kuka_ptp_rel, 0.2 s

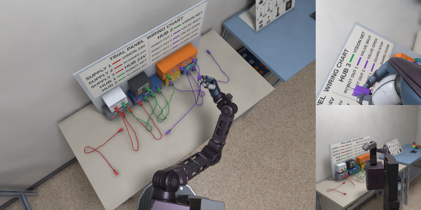R joints -50 30 127 91 98 -62 71, -25 -656 382, 96 -17 22, -12 -97 -21, 3, tips 15 28 104, 14 49 105, 5 38 53, -9 36 47, -19 35 43. Torso joints 661. Base. Camera 85 -105 1322, 7 -38 -92, -99 -16 -1

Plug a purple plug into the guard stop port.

PTP_REL {A1 -0.98, A2 -3.21, A3 -3.09, A4 3.21, A5 -5.17, A6 0.52, A7 0.25}
GRIP(0.0)
